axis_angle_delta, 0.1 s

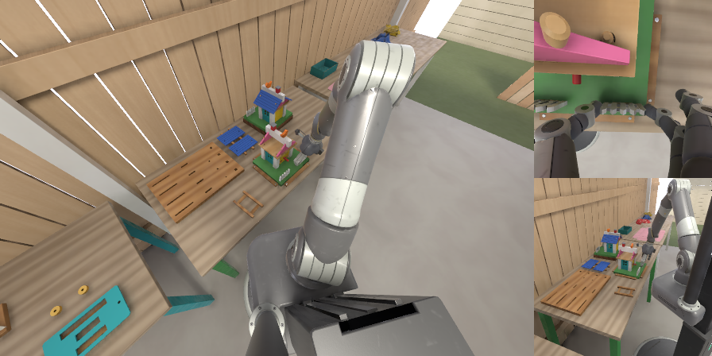R 569 -170 55, 19 9 -98, 55 -83 3, 67, tips 0 -46 176, 30 95 176, 0 44 178, -30 95 177. Base. Camera 8 143 813, 53 -11 -84, -20 -98 0

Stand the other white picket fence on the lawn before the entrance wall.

position: 0.0 0.0 -0.1; rotation: -0.95 -0.24 -0.19 0.1; gripper: 5.4; thumb: 0.0 0.2 -0.1; index: 0.0 0.0 0.0; middle: 0.0 -0.3 0.0; ring: 0.0 0.1 0.0
base: 0.0 0.0 0.0
